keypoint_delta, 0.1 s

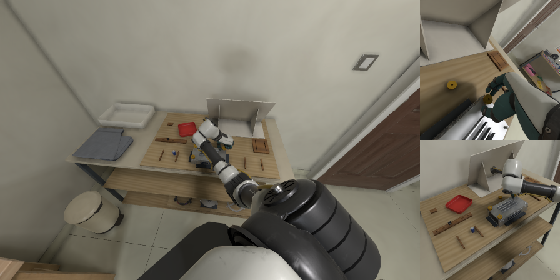R 88 639 556, -1 100 1, 95 0 31, 31, tips 15 24 124, 24 70 125, 6 70 125, -10 40 66, -21 39 59. Base. Head -39 45. Camera 719, 0 72 70, 100 0 0

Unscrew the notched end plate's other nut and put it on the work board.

R498499501498501499509500494i501500500m500500500r500500500l500500500 B500500500
